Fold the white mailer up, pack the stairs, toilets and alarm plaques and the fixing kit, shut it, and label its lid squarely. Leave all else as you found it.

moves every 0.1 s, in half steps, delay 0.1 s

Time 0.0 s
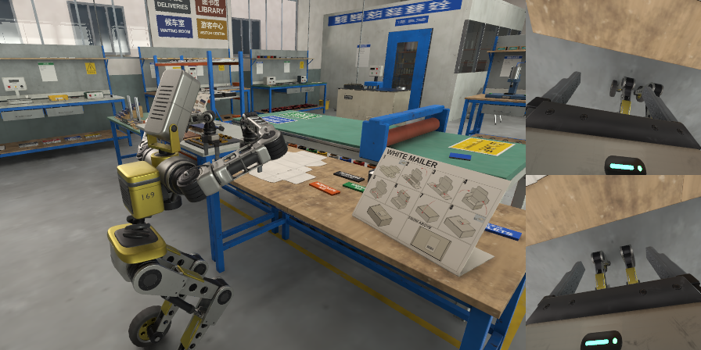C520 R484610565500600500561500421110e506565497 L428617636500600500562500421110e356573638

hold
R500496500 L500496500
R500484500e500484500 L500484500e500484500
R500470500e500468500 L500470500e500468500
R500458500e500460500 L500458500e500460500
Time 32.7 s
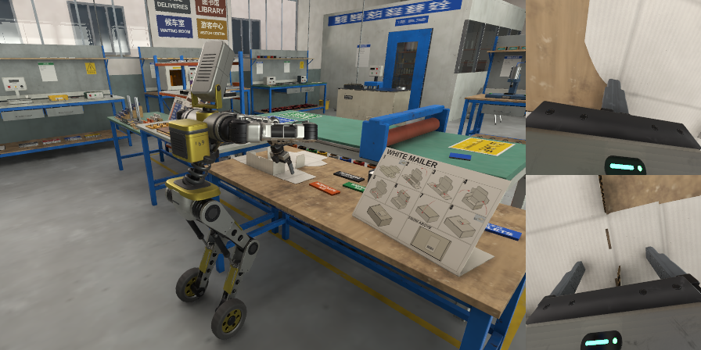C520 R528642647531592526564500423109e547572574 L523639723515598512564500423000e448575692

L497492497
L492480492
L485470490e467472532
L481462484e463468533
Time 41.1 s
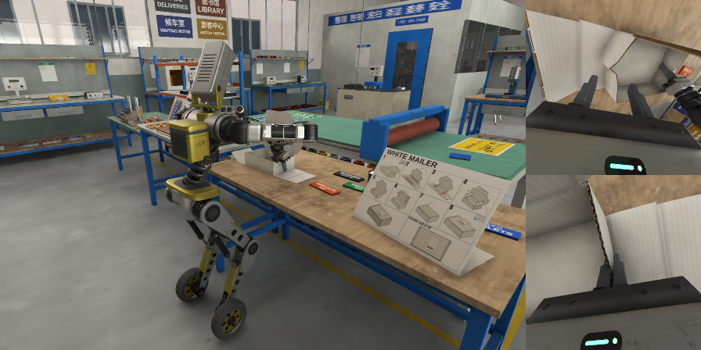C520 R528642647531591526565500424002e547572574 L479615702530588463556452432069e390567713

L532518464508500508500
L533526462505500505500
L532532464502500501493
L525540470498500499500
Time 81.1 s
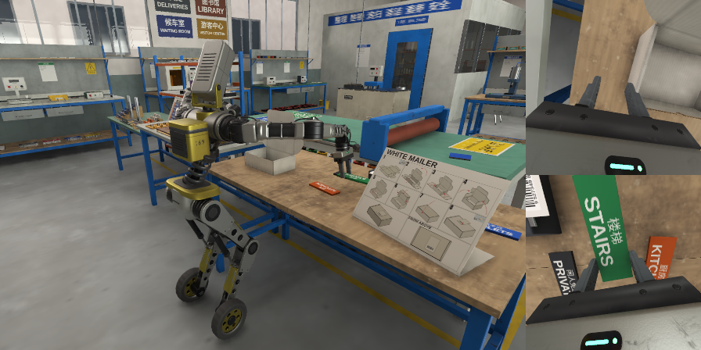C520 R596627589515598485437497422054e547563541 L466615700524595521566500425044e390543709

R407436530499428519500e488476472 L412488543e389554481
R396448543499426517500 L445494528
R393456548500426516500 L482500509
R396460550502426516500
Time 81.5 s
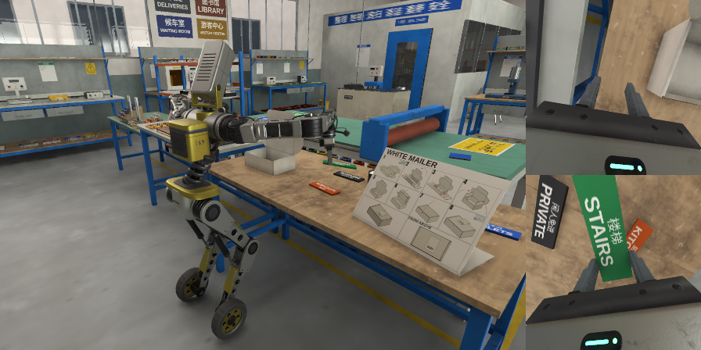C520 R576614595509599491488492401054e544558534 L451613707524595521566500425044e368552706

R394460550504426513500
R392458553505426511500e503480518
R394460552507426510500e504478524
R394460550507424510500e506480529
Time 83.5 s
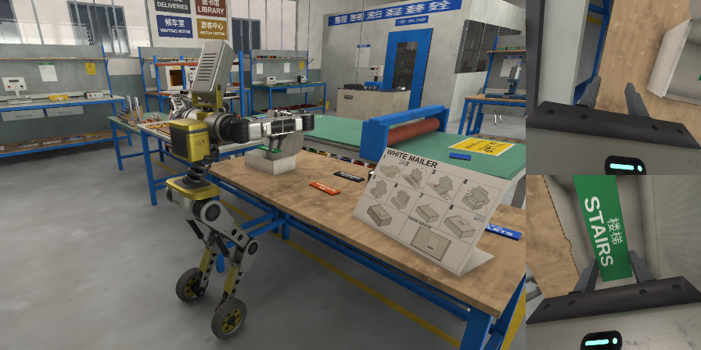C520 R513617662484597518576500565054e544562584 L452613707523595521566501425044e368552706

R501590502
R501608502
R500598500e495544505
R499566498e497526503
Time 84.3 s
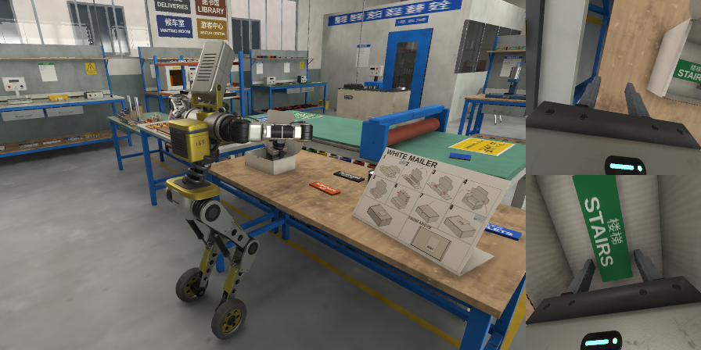C520 R513643663484597519576500565070e543574585 L452613707523595521566501425044e368552706

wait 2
R502500499 L500496500
R502490499e500488500 L500486500e498486501
R500474500e500472500 L500474500e498472501
R498460501e500460500 L500462500e500462500
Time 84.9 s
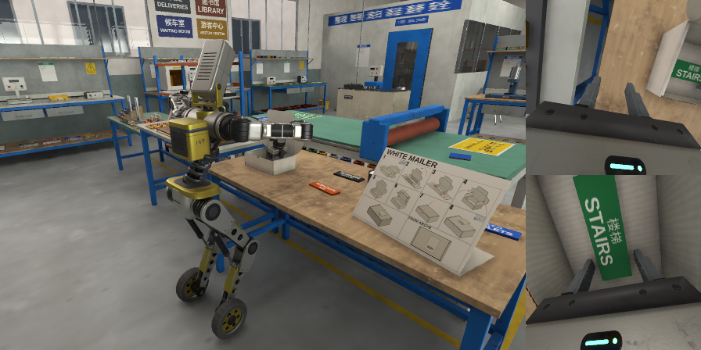C520 R513641663484597518576500565070e543573585 L452610707523595521566501425044e368551706

R500452500e500456500 L500452500e498458499
R500452500e502458499 L500450500e498458499
R500460500e500464500 L500462500e498464501
R500464500e500464500 L500466500e500464500
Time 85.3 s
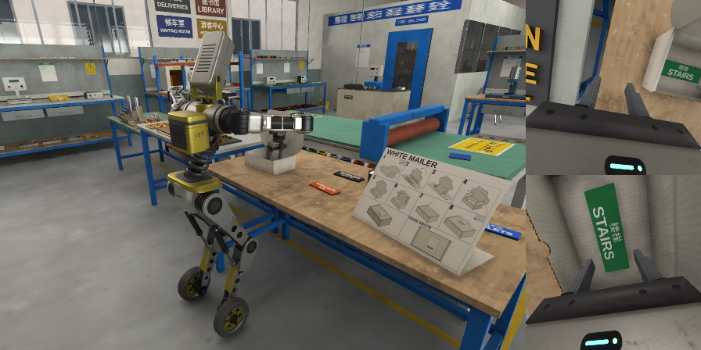C520 R513631663484597519576500565070e543564585 L451600707523595521566501425044e368542706

R500468500e500466500 L500468500e500466500
R500466500e500466500 L500466500e498468501
R500466500e500466500 L500466500e498466501
R500466500e500466500 L500466500e500464500
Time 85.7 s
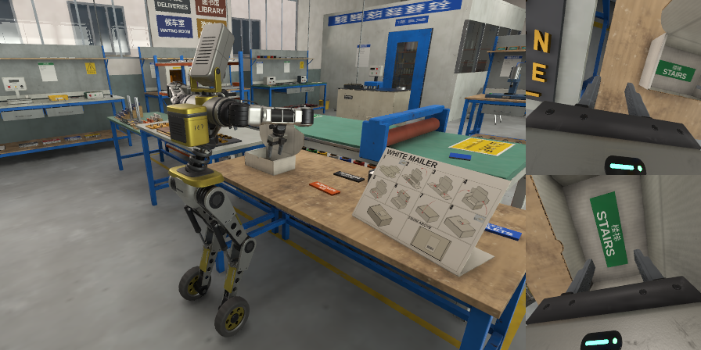C520 R513623663484597519576500565070e543556585 L452593707523595521566501425044e368535706

R500466500e500466500 L500466500e500464500
R500466500e500464500 L500464500e500464500
R500466500e500464500 L500464500e500464500
R500466500e500466500 L500468500e500466500
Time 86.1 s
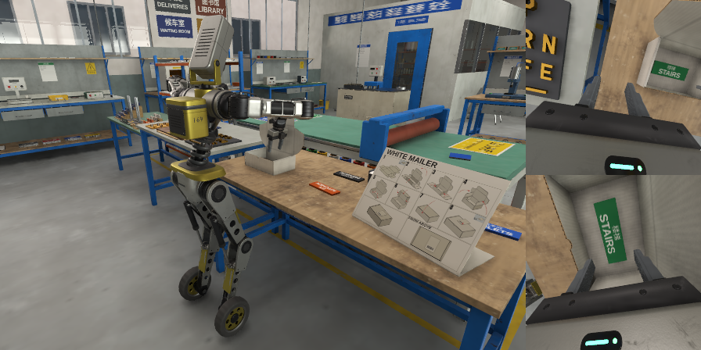C520 R513614662484597519576500565070e543546585 L451584707523595521566501425044e368525706

R500472500e500470500 L500474500e500468500
R500484500e498476501 L500484500e501474502
hold
hold
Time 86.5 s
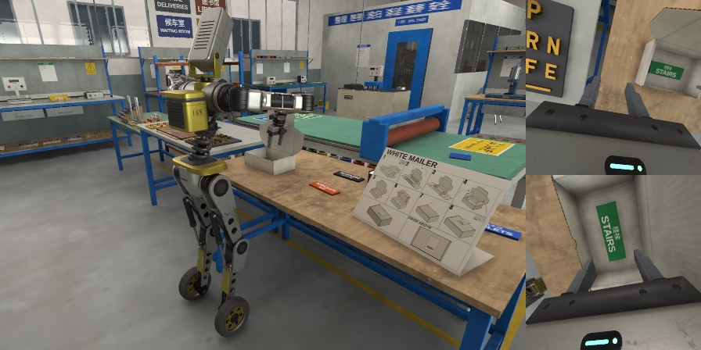C520 R513610663484597519576500565070e543541585 L451580707523595521566501425044e368519706

hold
hold
hold
R511466466494536500500
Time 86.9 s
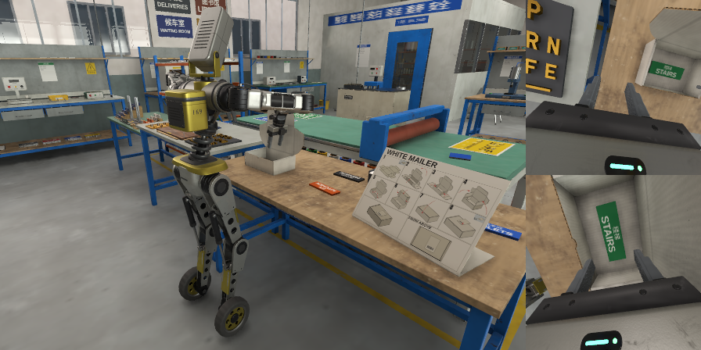C520 R513611663484597519576500565070e543541585 L451580707523595521566501425044e368519706

R522434430487572499500
R526422416487582497500
R526424416489584497500e514448432
R528424420491586498500e508448433
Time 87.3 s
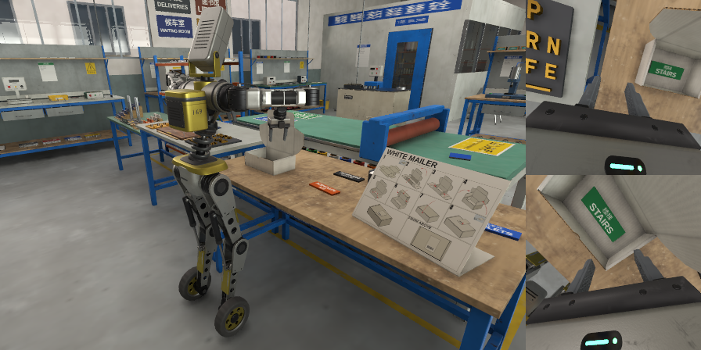C520 R518597648494598517598502520070e547534575 L451580707523595521566501425044e368519706

R527424418493586498500
R526424416496586495500
R525424416498586494500
R527424418502586493500
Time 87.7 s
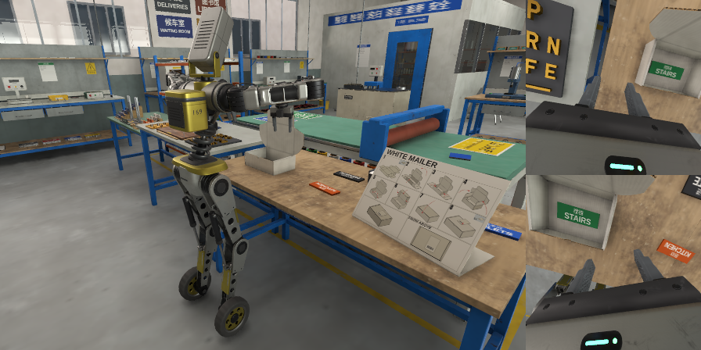C520 R524580630507599513590499456070e548524559 L451580707523595521566501425044e368520706

R527424418504586493500
R526424416506584492500e482472426
R524428423509578493500e479478433
R514456453507550496500e485486461
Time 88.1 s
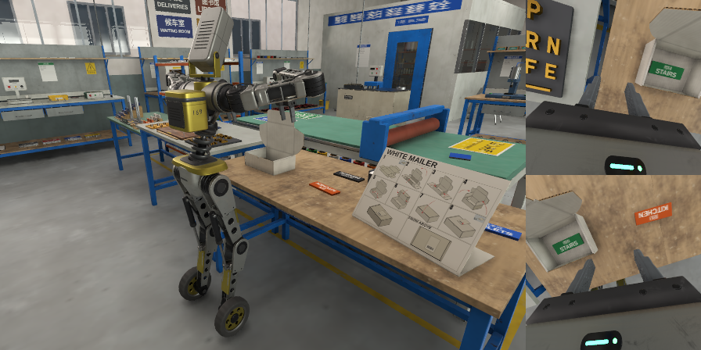C520 R530562610521597509539500408070e544517538 L451580707523595521566501425044e368520706

R504486484e495494489
hold
hold
hold
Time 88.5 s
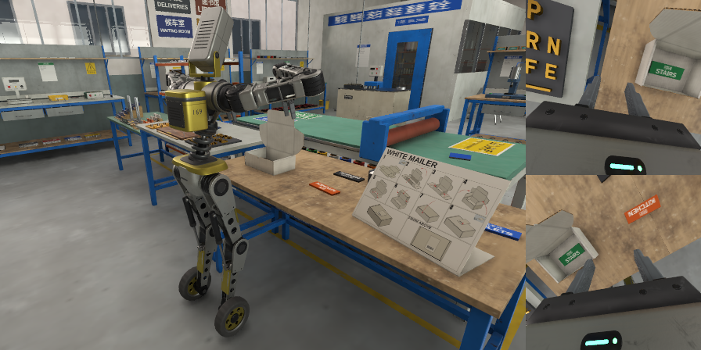C520 R531560608522597508532501405070e544517537 L451580707523595521566501425044e368519706

B499500503
B496500508
B493500514
B490500519
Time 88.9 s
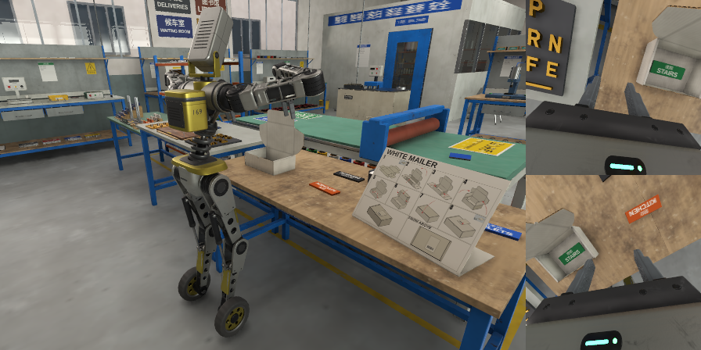C520 R530560609522597508534500406070e544517538 L449580707523595522567501426044e366519705

B487500525
B484499530
B482499535
R500500500 B479499540
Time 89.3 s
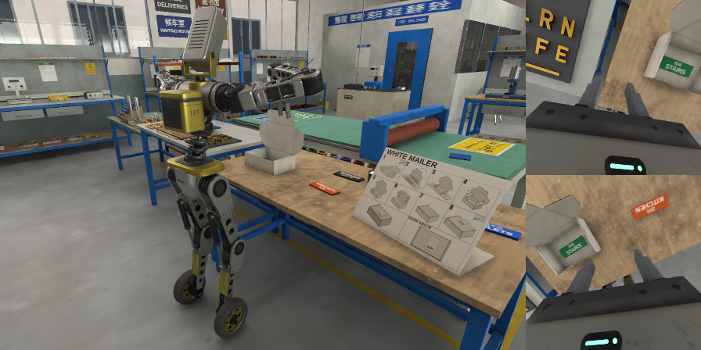C520 R522560614521597511543500410070e543517544 L432580703521595524574501433044e349519692

L498500501 B477499545
B475499550
B472499555
B470498559
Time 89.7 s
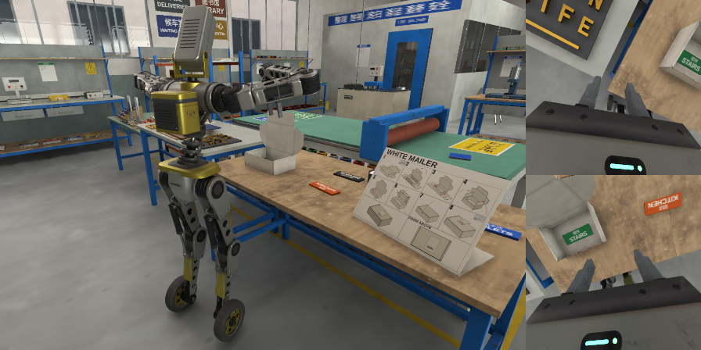C520 R512560619520597513554500416070e542517552 L411580696517595526582501443044e333520677

B468498562
B467498566
B465498570
R498498501 B463498573
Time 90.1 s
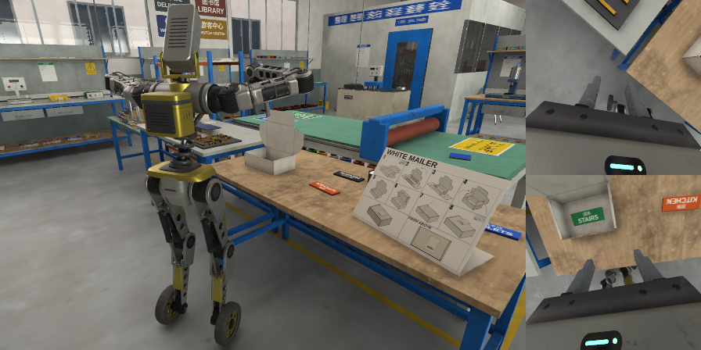C520 R493560625516597517572500430070e537517567 L377580677511595529593501463044e303520637

B462497575
B461497577
L500500500 B459497579
B458497581
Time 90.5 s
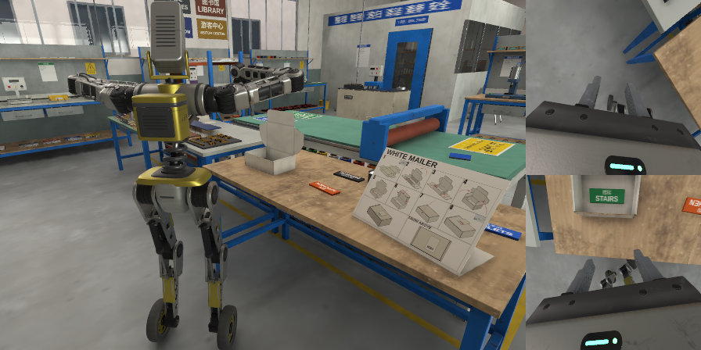C520 R474560626512597520585500447070e530517578 L350580653505595531599501483044e288520605

R500500500 B458497582
B458497583
B458497584
B458496584
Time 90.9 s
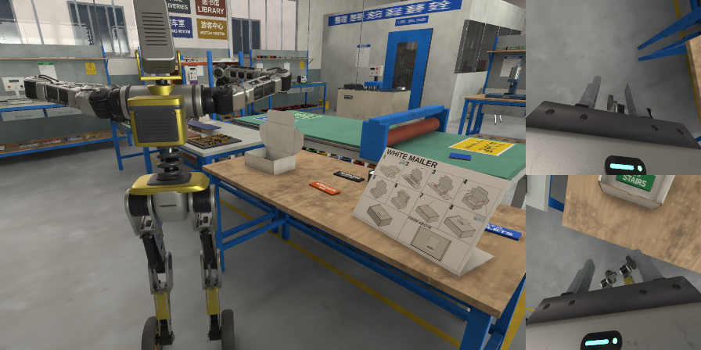C520 R451560622507597523595500470070e518517590 L324580616497595531600501509044e277520554

B458496583
L502498499 B458497582
B458497581
B459497580
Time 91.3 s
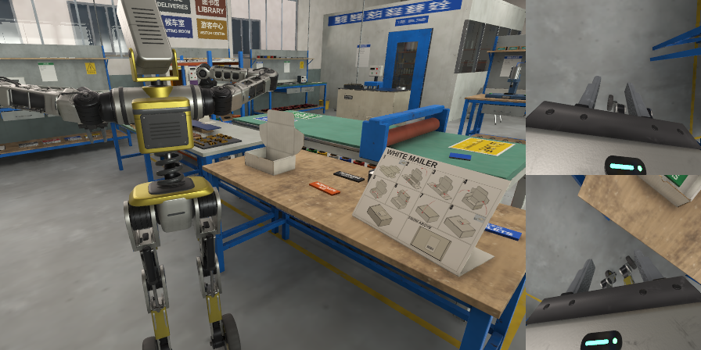C520 R430560613501597524600500496070e504517598 L309580575489595529594501534044e279520502

B460497579
B462497577
B463498574
B464498570
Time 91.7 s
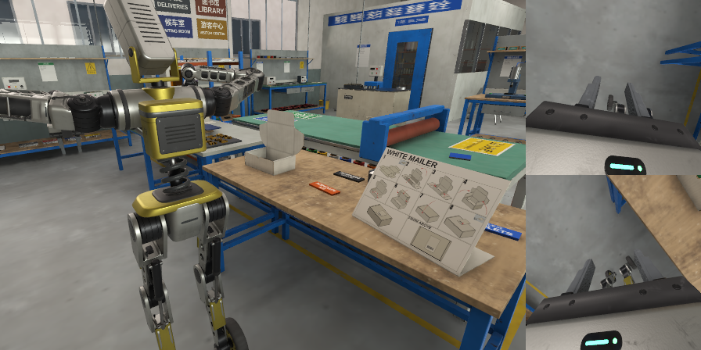C520 R412560598494597523597500523070e484517604 L306580528481595525582501558044e299520445

B465498567
R502500499 B467498564
B470498561
B472498556
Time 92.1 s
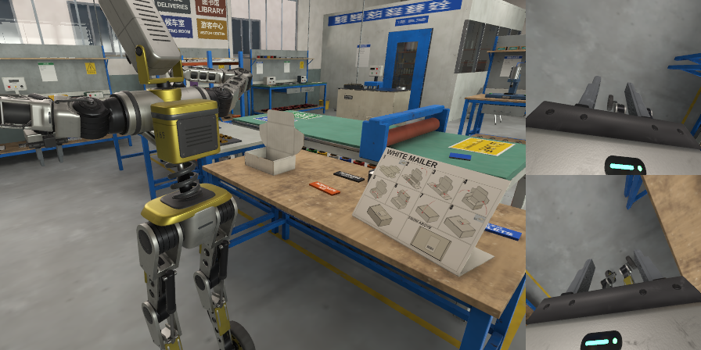C520 R403560585490597522592500540070e474517604 L310580498477595522570501571044e315520418

B474499552
L501500502 B476499547
R501500502 B478499543
B481500538
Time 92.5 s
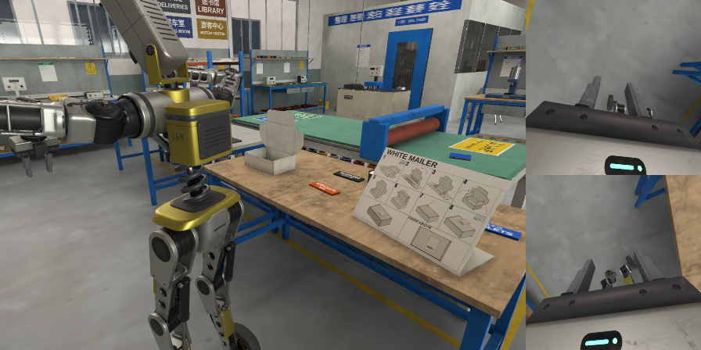C520 R395560571487597520584500555070e461517602 L319580470474595517557501582044e342520389

B483500532
B486500527
B489500522
B492500516
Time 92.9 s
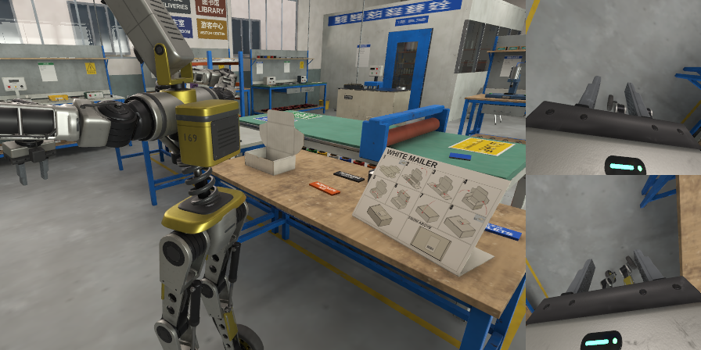C520 R393560565485597519579501561070e457517600 L325580457472595515550501587044e353520380

R501500502 L499500502 B495500510
B497500505
R500500500 B495500501
B486500499
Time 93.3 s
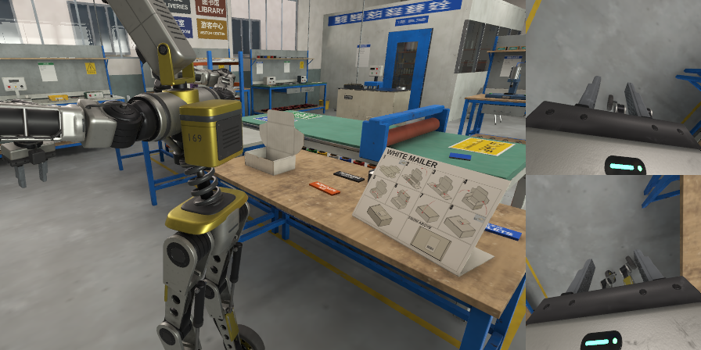C520 R393560563485597518577500563070e455517600 L328580453472595514547501588044e358520375

L502500499 B474500498
B462500498
B452500497
B445500497
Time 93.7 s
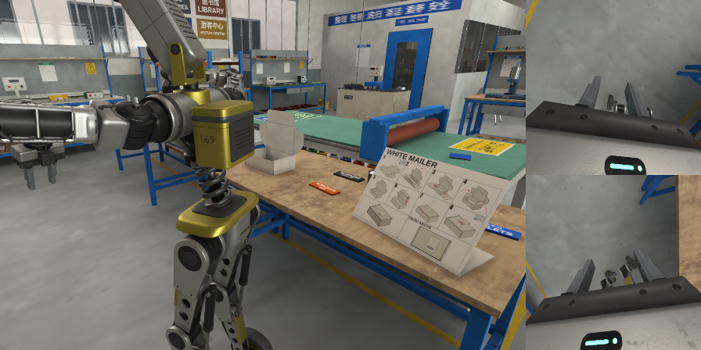C520 R405560557485597518578500563070e465517595 L339580449472595514548501588044e367519371

R502500499 B440500496
B438500496
B438500496
B441500496
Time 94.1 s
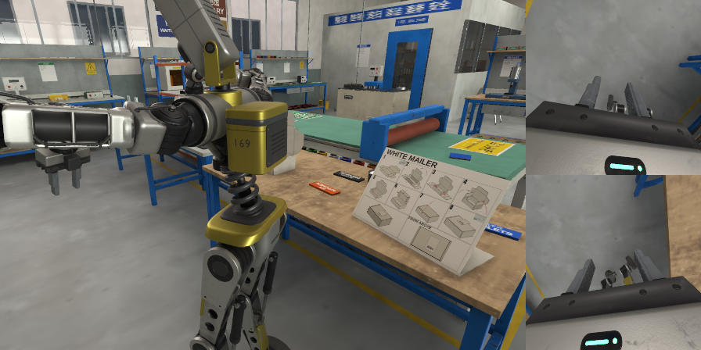C520 R430560546485597518578501562070e490517584 L363580438472595515549501587044e389519361

B446500496
B453500497
B462500498
B474500499
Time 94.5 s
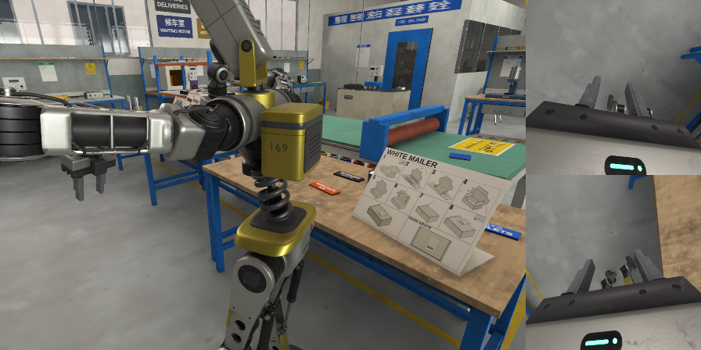C520 R454560535485597519579501561070e517517571 L386580428472595515550501587044e414519350

B486500499
B495500498
B498500495
B497500493
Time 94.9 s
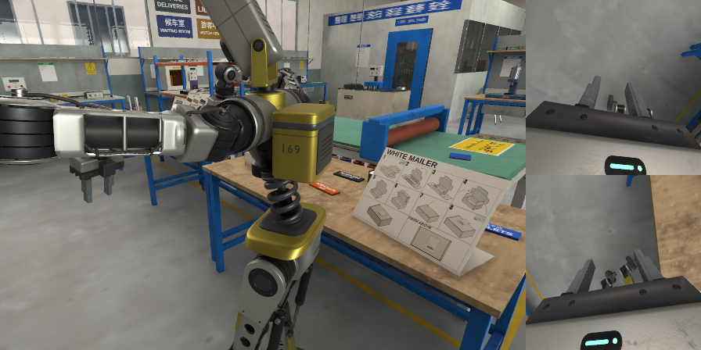C520 R458560534485597519580501560070e522517569 L389580428472595515551501586044e417520348

hold
hold
hold
hold
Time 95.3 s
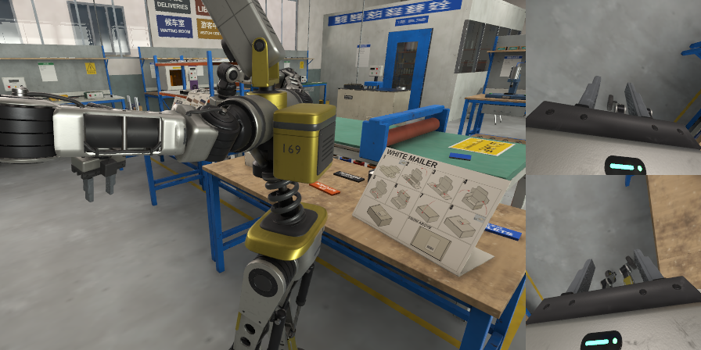C520 R459560534485597519580501560070e523517568 L389580428473595516551501586044e416519349

hold
hold
B499500497
B495500491
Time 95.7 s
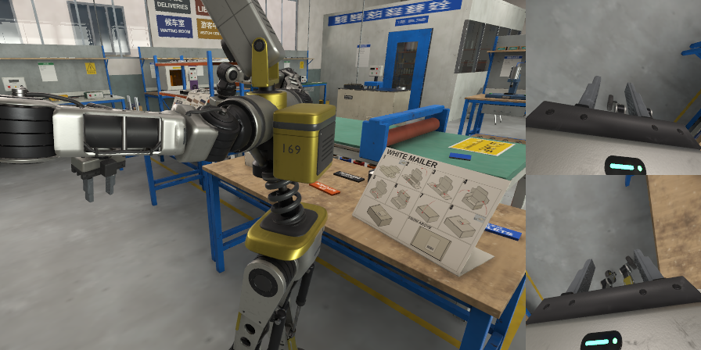C520 R459560534485597519580501560070e523517568 L389580428473595516551501586044e416519349

B490500482
B484500473
B479501464
R502500501 L501500502 B475501456
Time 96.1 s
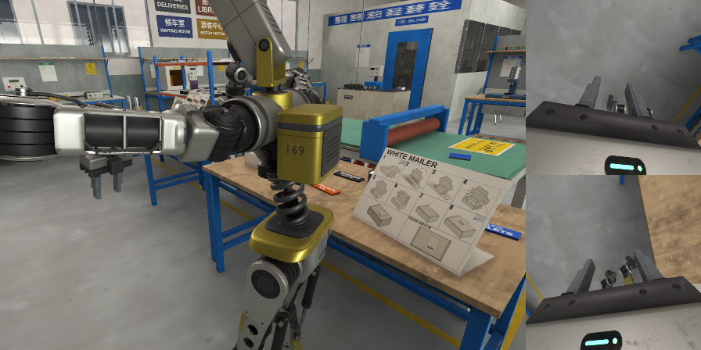C520 R473560535487597520585501553070e539517563 L394580435474595518558501581044e415519353

B471501448
R502500499 B467502442
B464502436
R501498498 B461503431
